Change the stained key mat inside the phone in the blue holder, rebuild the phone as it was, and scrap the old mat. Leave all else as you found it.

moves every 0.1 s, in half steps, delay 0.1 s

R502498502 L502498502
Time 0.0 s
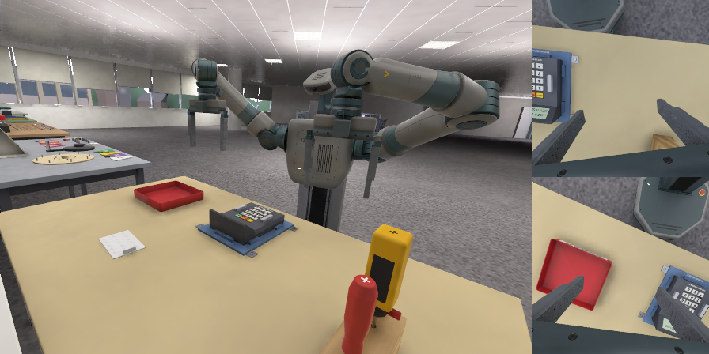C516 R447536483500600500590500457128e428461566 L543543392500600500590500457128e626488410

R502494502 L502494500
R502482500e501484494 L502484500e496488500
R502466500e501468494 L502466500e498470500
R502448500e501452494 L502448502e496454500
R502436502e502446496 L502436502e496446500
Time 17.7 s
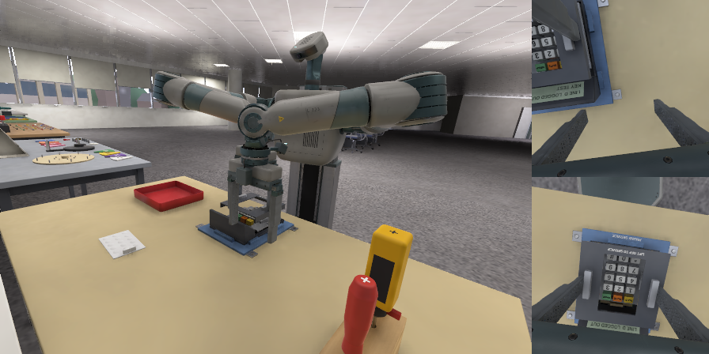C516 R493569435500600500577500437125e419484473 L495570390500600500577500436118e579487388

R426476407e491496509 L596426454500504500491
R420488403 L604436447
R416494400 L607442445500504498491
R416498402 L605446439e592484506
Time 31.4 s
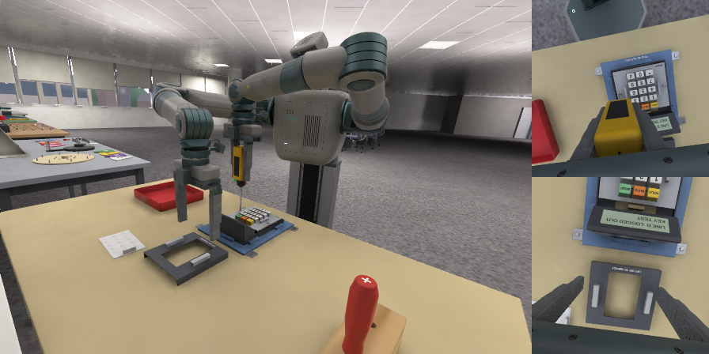C516 R459575397500600500577500436128e419494471 L482554446500600500574500433042e551470401

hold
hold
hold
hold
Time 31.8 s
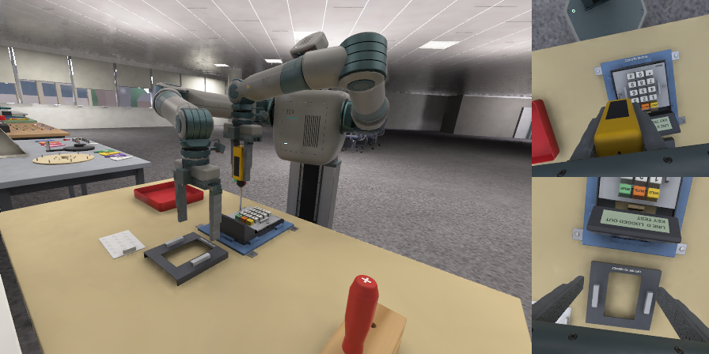C516 R459575397500600500577500436128e419494471 L482554446500600500574500433042e551470401

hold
L502500500
L502480500
L502454500
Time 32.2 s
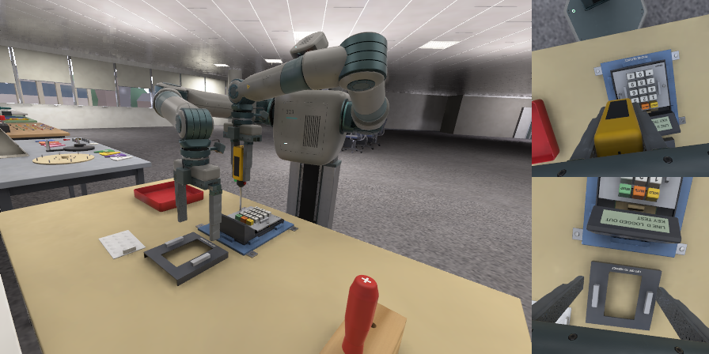C516 R459575397500600500577500436128e419494471 L482554446500600500574500433042e551470401

L506428499
L528422485e541458496
L550434465e564466485
L575458442e592482470
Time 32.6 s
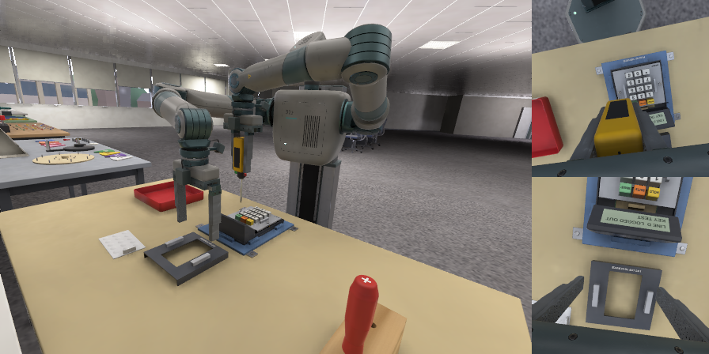C516 R458575397500600500577500436128e419493471 L483545445500600500574500433042e554465401

L590480429e607502461
L597500422e613516460
L592516428e607526463
L568542447e573536472
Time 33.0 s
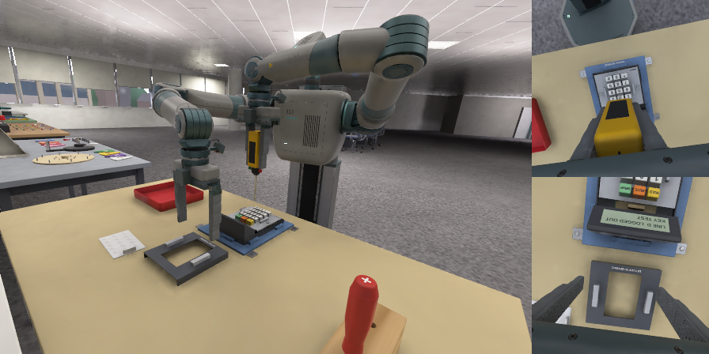C516 R459575397500600500577500436128e419493471 L496540434500600500574500433042e571463396

L541562472e537544478
L517566490e508544485
L504556500e495536489
L502542502e493528493
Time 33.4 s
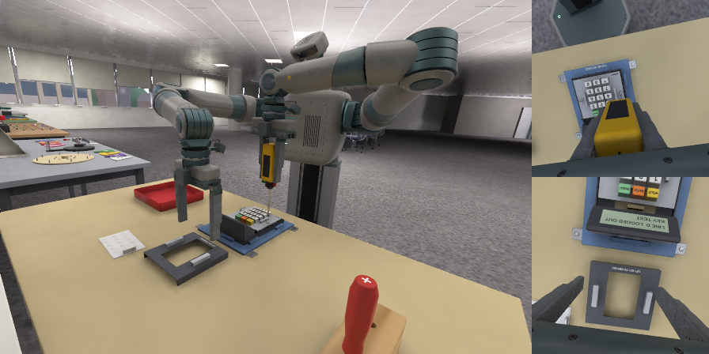C516 R459575397500600500577500436128e419493471 L505549427500600500574500433042e581469391

L502532502e494522495
L502518502
hold
hold
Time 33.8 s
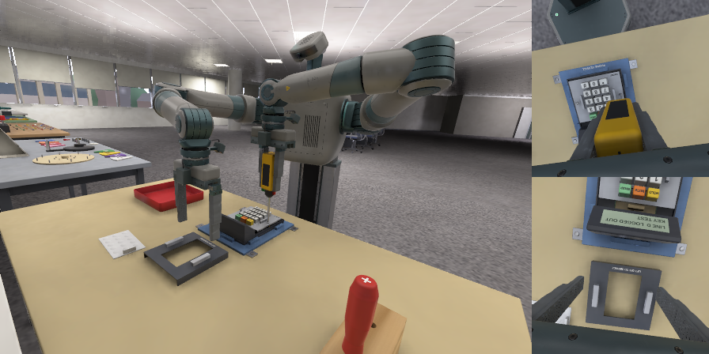C516 R459575397500600500577500436128e419493471 L505555427500600500574500433042e580472391

hold
hold
hold
hold
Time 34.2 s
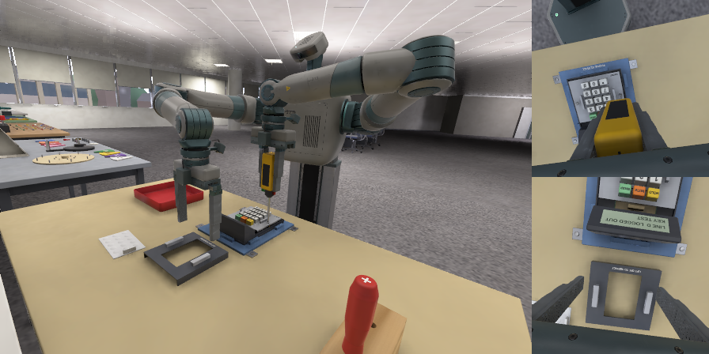C516 R459575397500600500577500436128e419494471 L505555427500600500574500433042e580472391

hold
hold
hold
hold
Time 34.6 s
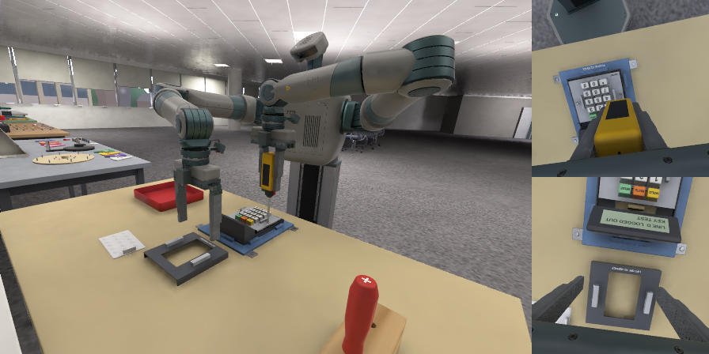C516 R459575397500600500577500436128e419494471 L505554427500600500574500433042e580472391

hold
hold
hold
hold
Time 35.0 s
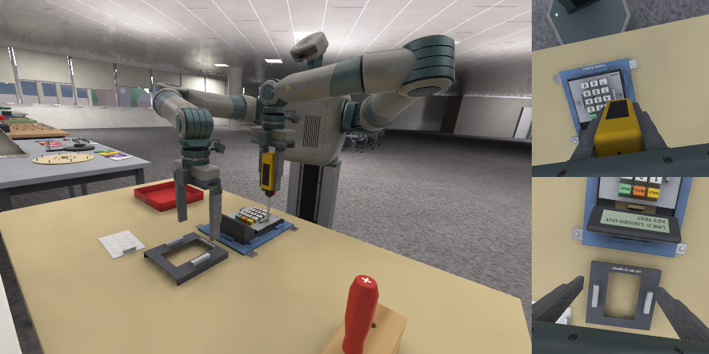C516 R459575397500600500577500436128e419494471 L505554427500600500574500433042e580472391

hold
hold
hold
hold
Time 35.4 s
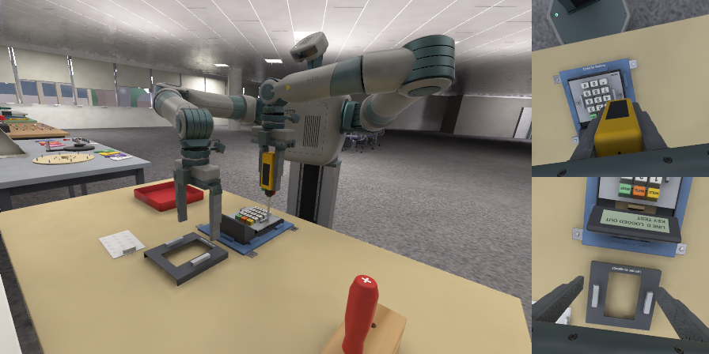C516 R459575397500600500577500436128e419494471 L505554427500600500574500433042e580472391

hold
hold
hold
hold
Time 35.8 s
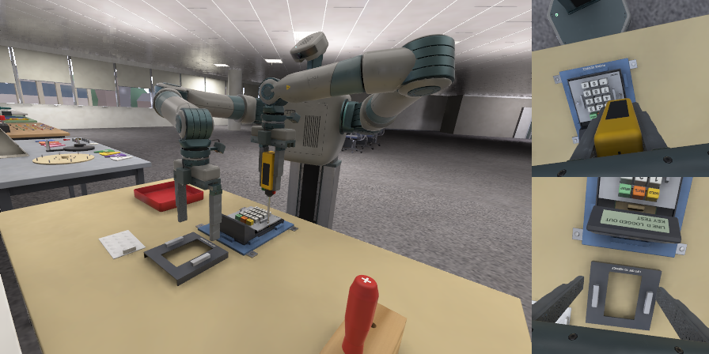C516 R459575397500600500577500436128e419494471 L505554427500600500574500433042e580472391

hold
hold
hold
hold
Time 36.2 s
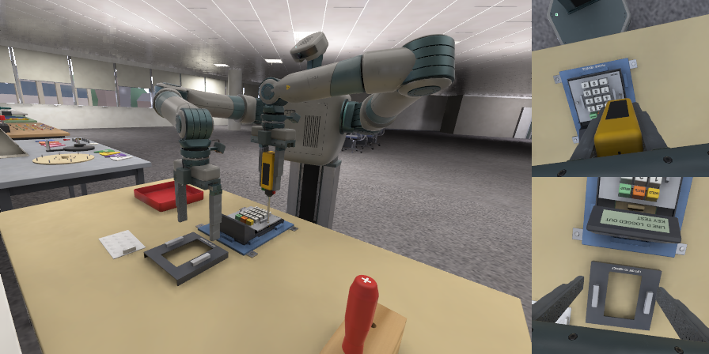C516 R459575397500600500577500436128e419494471 L505554427500600500574500433042e580472391

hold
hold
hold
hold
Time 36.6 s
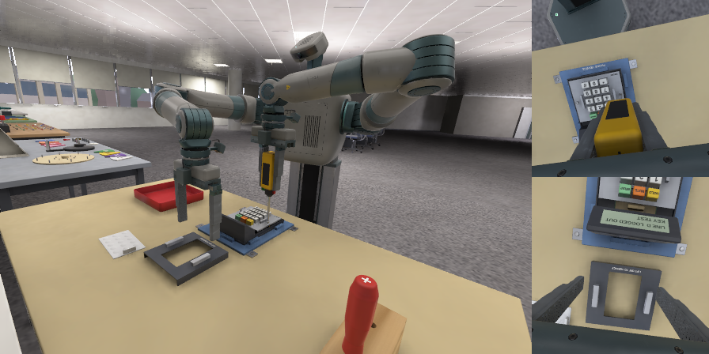C516 R459575397500600500577500436128e419494471 L505554427500600500574500433042e580472391

L502498502
L502474502
L502442500
R502494504 L505414494
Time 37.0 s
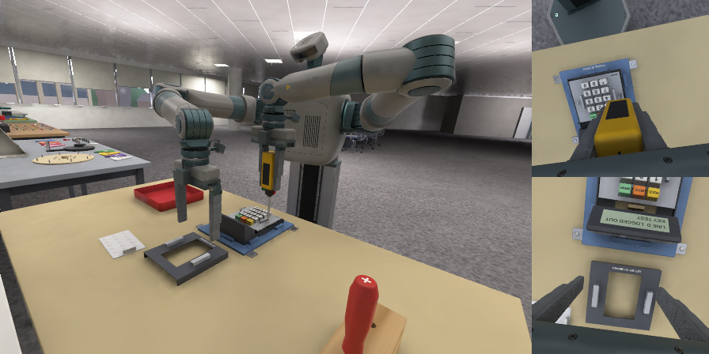C516 R459575397500600500577500436128e419494471 L505554427500600500574500433042e580471391

R511478513 L516418464
R519462524498500500490 L530438425
R543458547e491466513 L544464390
R563464569500498500494 L550478375
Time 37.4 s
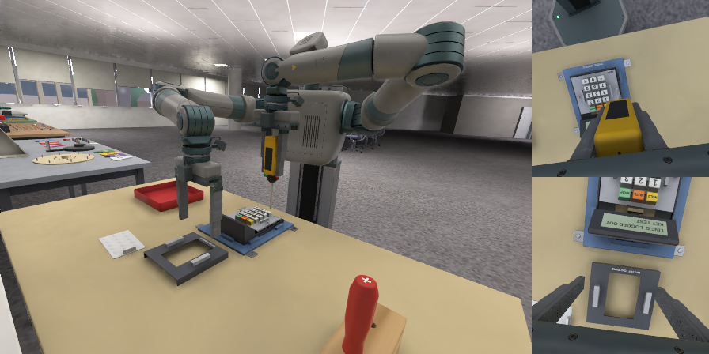C516 R460572399500600500577500436118e418492472 L507541421500600500574500433042e586466392

R581474587 L552488371e573518492
R586484596502498500496 L552490373e563518495
R586494600 L550492373e555520496
R586502600 L548492372e547520497
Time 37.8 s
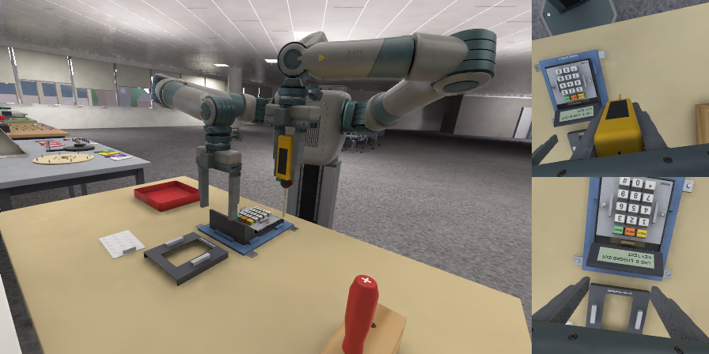C516 R472567411500600499577500436108e416486475 L515538399500600501574501433042e600469390

R586514598 L548494370e537522496
R583522591 L548492370e528518497
R563534571 L550492373e521520496
R537538544 L550492373e512516497
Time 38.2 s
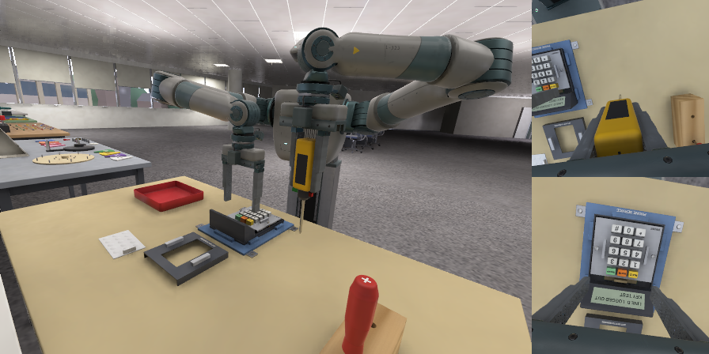C516 R486569427499600499577500436108e417485474 L523538377500600501574501433042e608472390

R518530522 L548492372e500516496
L546492372e489514495
L546492372e479514494
R500500504 L548492372e470512495
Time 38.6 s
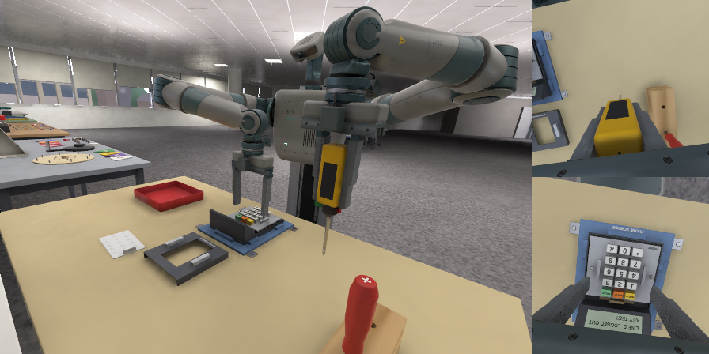C516 R491574433500600500577500437108e419488472 L532537355500600501574501433042e610475389

L548496372e458514493
L545502380e449516492
L534518409e453524491
L520528442e463524492
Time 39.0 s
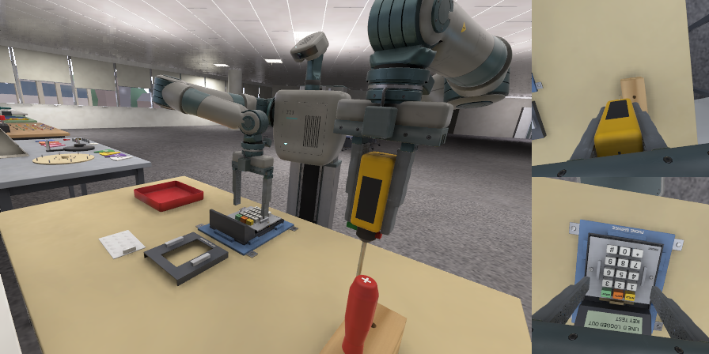C516 R491575433500600500577500437108e419488472 L540537333500600501574501433042e605477388

L509522473e476516495
hold
L498498502
hold
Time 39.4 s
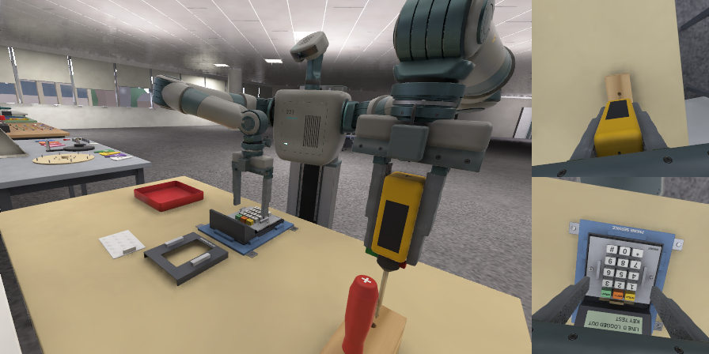C516 R491575433500600500577500437108e419488472 L543541325500600500574500433042e602479387

hold
hold
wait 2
R498498504 L497494506
L495494508
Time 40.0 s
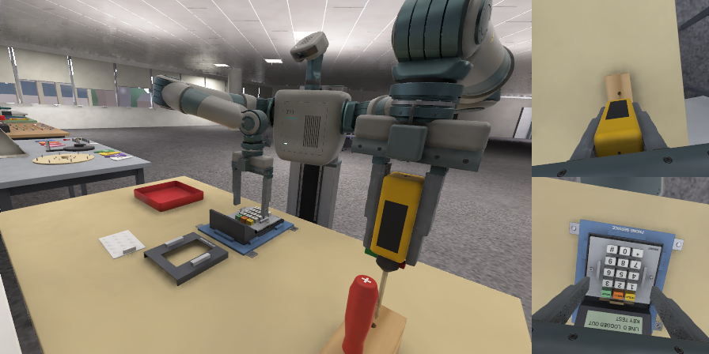C516 R491575433500600500577500437108e419488472 L543541325500600500574500433042e602479387

hold
hold
hold
R500516502 L502508504
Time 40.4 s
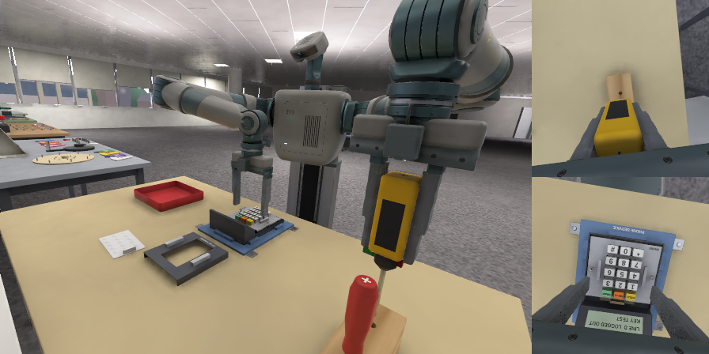C516 R491575433500600500577500437108e418488473 L543541325500600500574500433042e602479387

R500532502 L501522506
R500544502 L501538506
R500542502 L500548504
R500528504 L500564504
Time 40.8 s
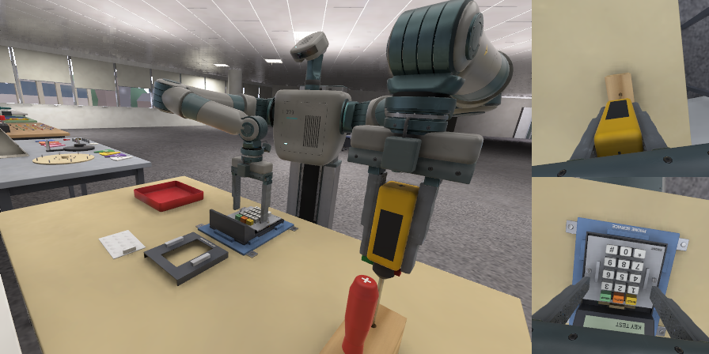C516 R491580433500600500577500437108e419491472 L543546326500600500574500433042e603481387

R500514504498500500460 L500574504
R500502504498500500460 L502566504
R500498502500500500460 L500550504
R500498502500500500490 L500526504
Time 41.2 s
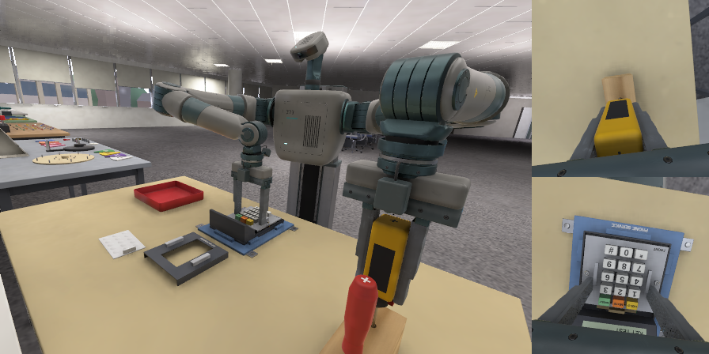C516 R491583433500600500577500437095e419493472 L543558326500600500574500433042e604488386

R500498502500500500490
R498498504500500500490
hold
hold
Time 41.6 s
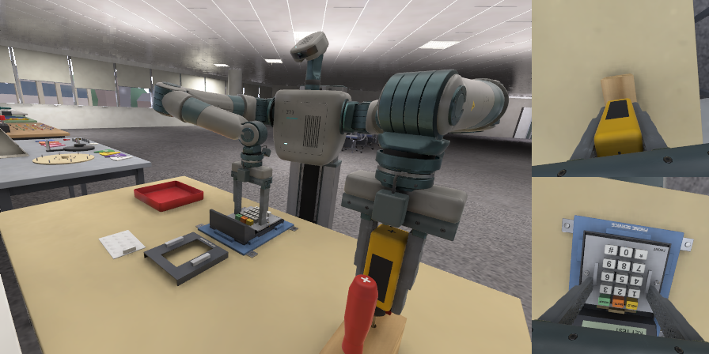C516 R491583433500600500577500437095e419493472 L543561326500600500574500433042e604490386

R500498502
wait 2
R500490502 L500496504500502500535
R500480504
R500472504
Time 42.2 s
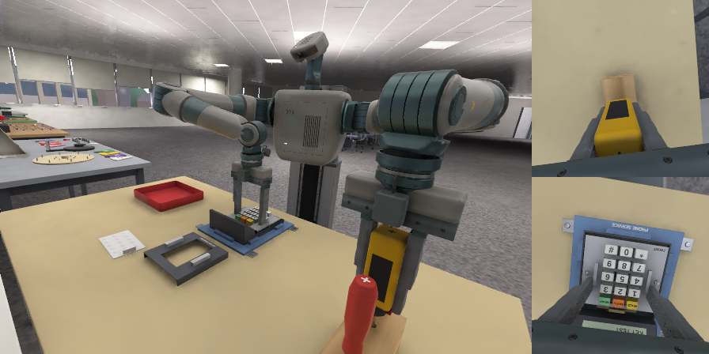C516 R491582433500600500577501437095e419493472 L543561326500600500574500432050e604490386

R500470504
R500472502
R500474502
R500482502
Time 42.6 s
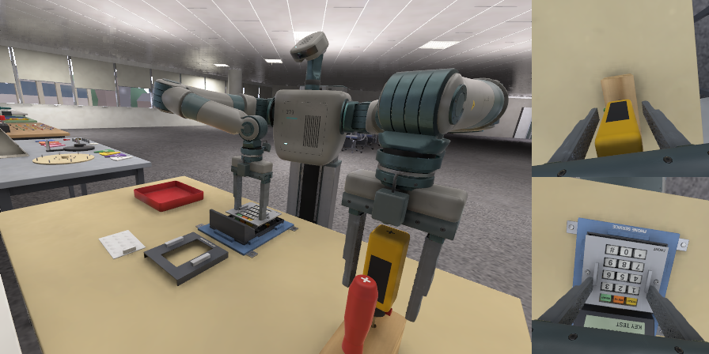C516 R491578433500600500577500437095e418491472 L543560326500600500573500432077e604490386

hold
R500496502
hold
hold
R494476497498504500500
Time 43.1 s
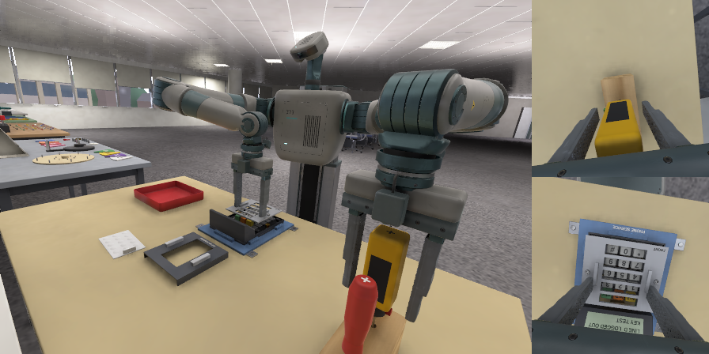C516 R491576433500600500577500437095e418489472 L543561326500600500573500432077e604490386

R485458488498510500500
R462448462500520500500e490468515
R439458435500530500500 Le486494498
R421472415500538500500
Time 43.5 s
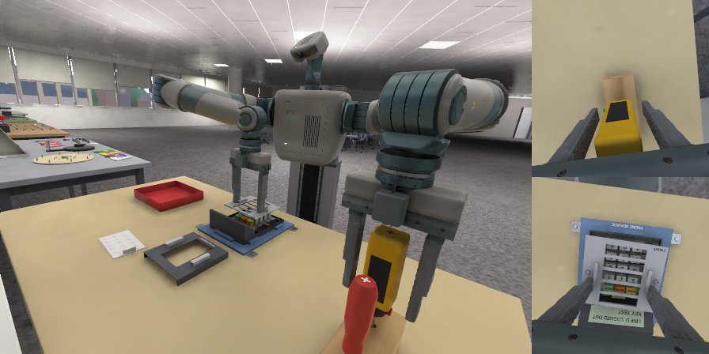C516 R488571430500600500574500433095e417486474 L543561326500600500573500432077e604490386

R412484406500540500500
R408492403498540500500
R408496401498540500500
R408500403498540502500
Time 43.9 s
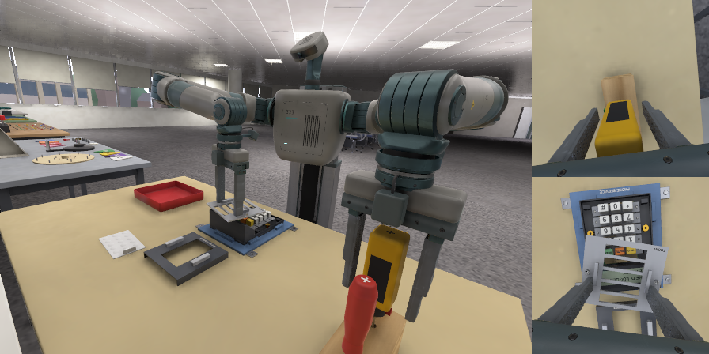C516 R474567415500600501557501418095e416485475 L543561326500600500573500432077e604489386

R410504404498540502500
R410514404498540502500
R415528408498540502500
R435552431498534502500
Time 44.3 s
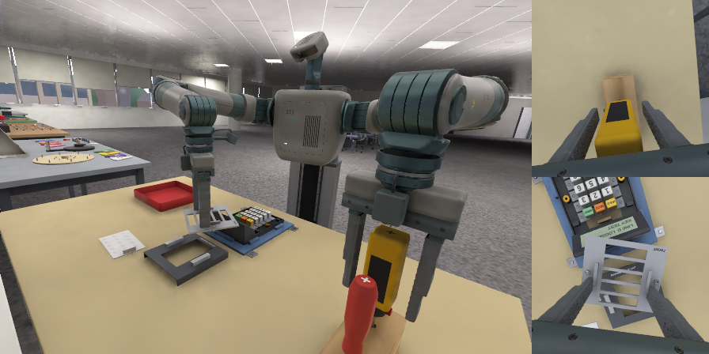C516 R459568398501600501536501407095e419489472 L543561326500600500573500432077e604489386

R457570455498528502500e527548471
R478570478e518538484
R491554491498508502500e513532487
R498532500
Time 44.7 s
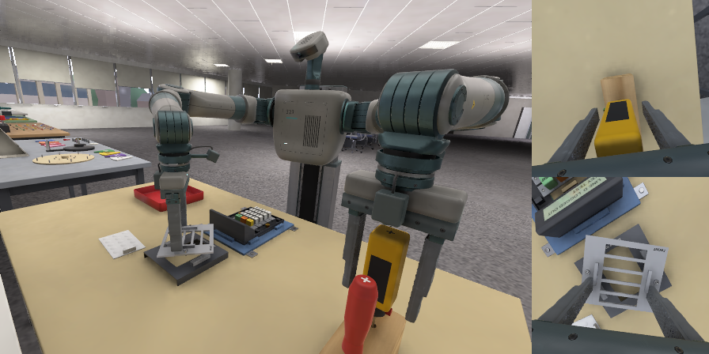C516 R450578388501600501519501402095e423495468 L543561326500600500573500432077e604488386

hold
hold
hold
hold
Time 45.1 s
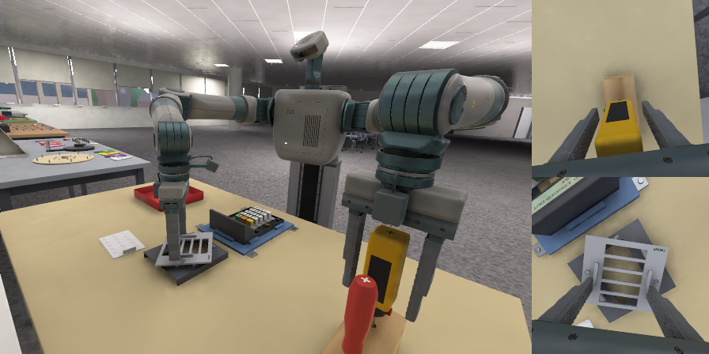C516 R449582388500600500518500402095e423498467 L543561326500600500573500432077e604488386

R502500502500500500513
hold
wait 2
R500488504
R500466504
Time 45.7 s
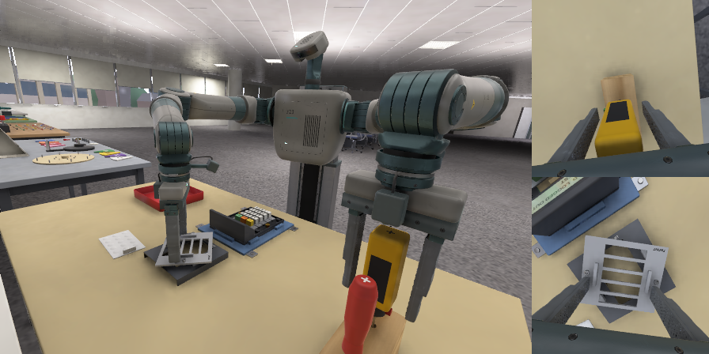C516 R450582388500600500518500402108e423498467 L543561326500600500573500432077e604488386

R509442513498494500494
R527422533498484500500
R548426558500474500493
R566442578500470500500
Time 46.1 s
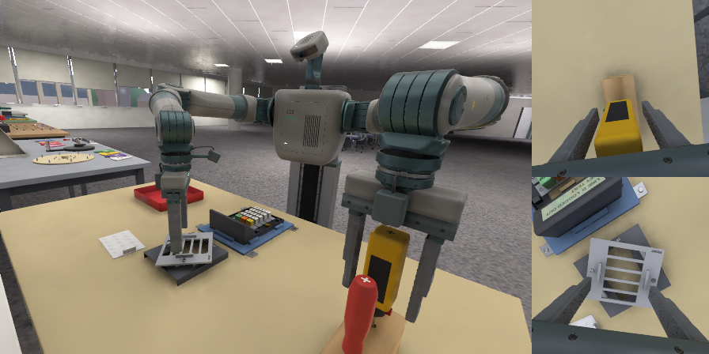C516 R451575389500600500521500402102e422493469 L543561326500600500573500432077e604488386

R577466591502468500495
R584484598502468500500e482478522
R585494602502468498495e486486517
R587498602502468498500e491486513
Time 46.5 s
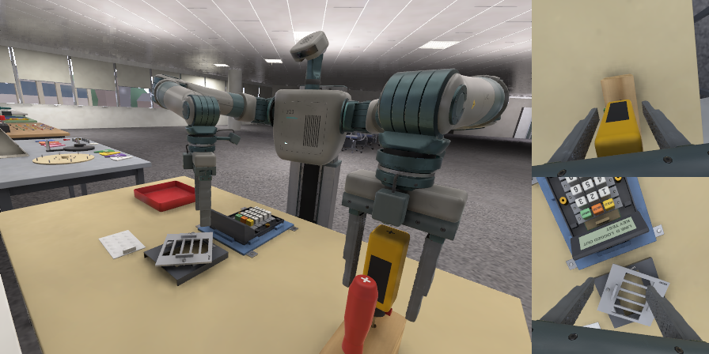C516 R463568403499600499538499408092e417487474 L543561326500600500573500432077e604488386

R587500602502468498495
R587500602502468500500
R587500602502468500500
R587504602502468498500
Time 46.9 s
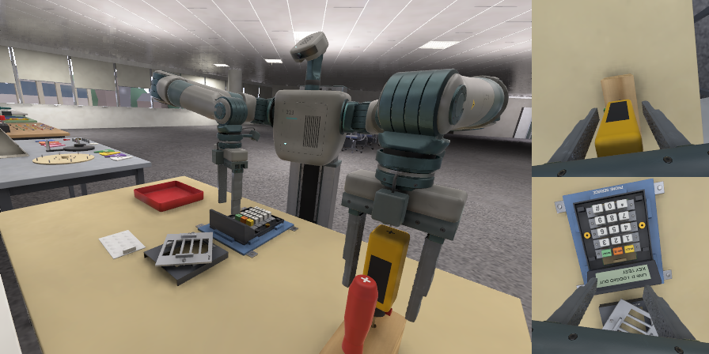C516 R478567419499600499555500417082e416484476 L543561326500600500573500432077e604489386

R588512600502468498500
R584526598502468498500e527510473
R570546580502472498500
R548566556502478498500
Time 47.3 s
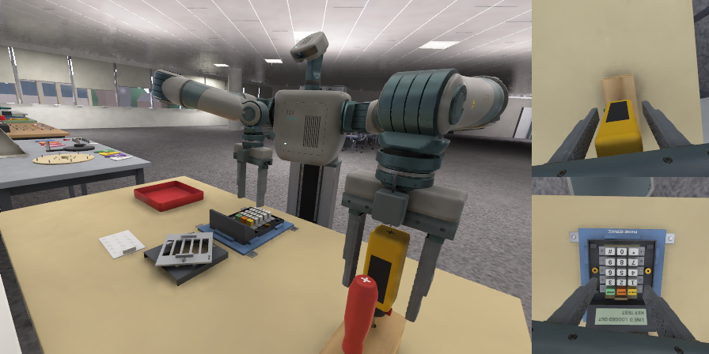C516 R493569436499600499570500428082e419484473 L543560326500600500573500432077e604489386

R525572531502484498500
R508562515
R501540506
R500520504
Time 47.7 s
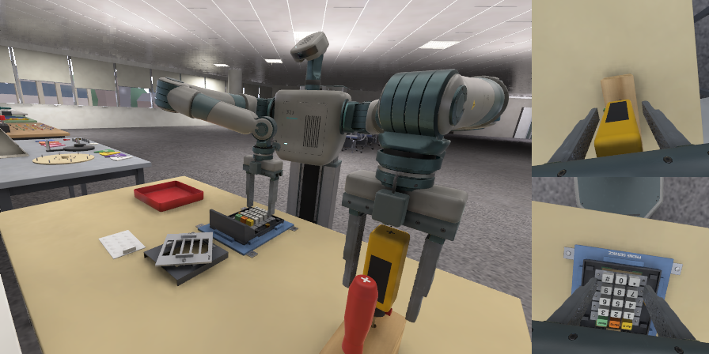C516 R499580443500600500577500436082e422491469 L543561326500600500573500432077e604489386

R500506502
hold
hold
R500498502498500500460
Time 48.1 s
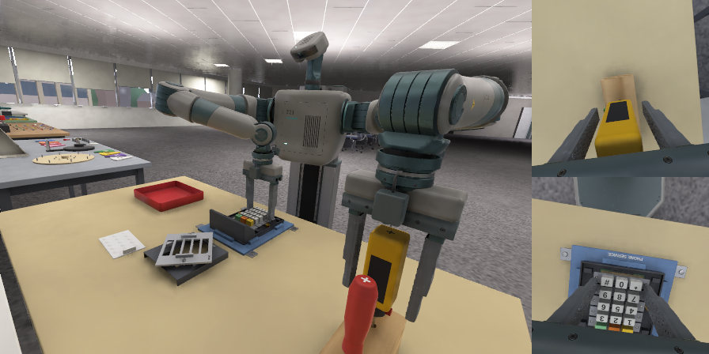C516 R499583443500600500577500437082e422493469 L543561326500600500573500432077e604489386

R500498502498500500460
R500498502500500500460
R500498502500500500490
R500498502500500500490
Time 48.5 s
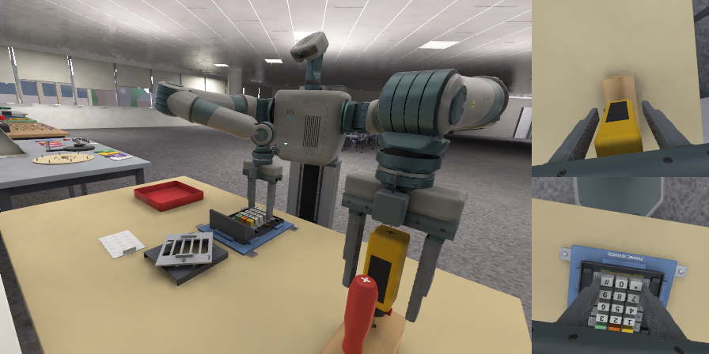C516 R499583443500600500577500437067e421493469 L543561326500600500573500432077e604489386

R500498504500500500490
hold
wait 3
R500480502
R500458502
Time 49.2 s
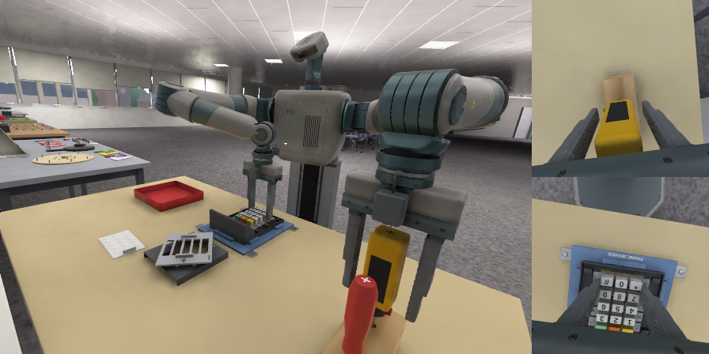C516 R499583443500600500577500437067e422493469 L543561326500600500573500432077e604489386

R498434502
R491424507
R461444526e465460541
R428474549e436478568
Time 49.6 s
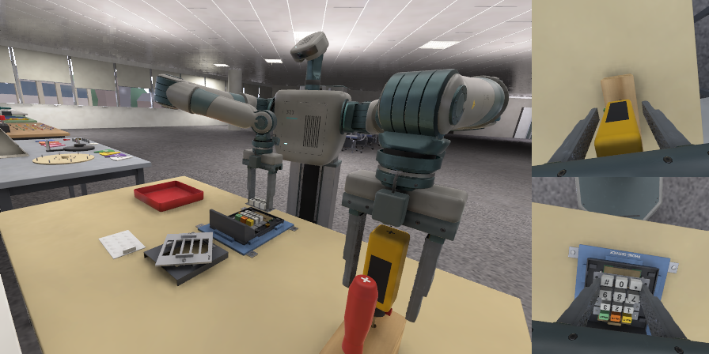C516 R498573443500600500577500437067e421487470 L543561326500600500573500432077e604489386

R400504566
R390520572500502500500
R390530572
R392534571
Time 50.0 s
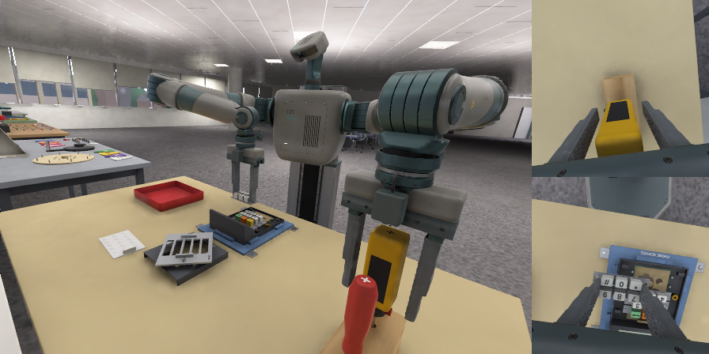C516 R482573453501600499577499436067e408485484 L543560326500600500573500432077e604489386

R394536571e427528621
R396540569e436526622
R409546561
R426552548
